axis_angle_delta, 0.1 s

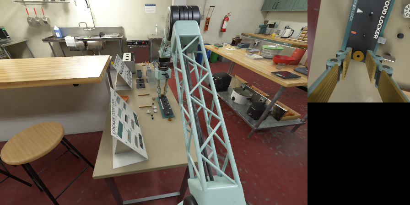R 871 -413 59, -1 0 -100, 24 97 0, 37. Base. Head -31 36. Camera 55 165 680, 69 -41 -59, -51 -86 0

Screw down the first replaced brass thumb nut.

position: 0.0 0.0 0.0; rotation: 0.00 0.00 1.00 1.5
base: 0.0 0.0 0.0
